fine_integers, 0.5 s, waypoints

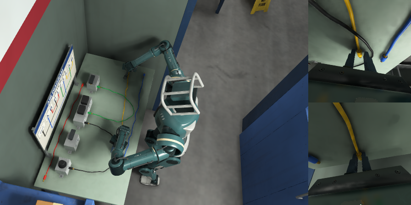R 413 -494 15, 3 -51 -86, 100 6 0, 13. L 363 215 18, 17 47 -87, -94 34 0, 25. Base. Camera 268 835 1910, -5 -49 -87, -97 -18 15
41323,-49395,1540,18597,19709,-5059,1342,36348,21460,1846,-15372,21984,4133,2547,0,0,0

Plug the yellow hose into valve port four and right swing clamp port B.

41460,-49401,1312,18609,19768,-4967,39,36510,21692,1246,-15352,22037,4048,46,-9,0,-3
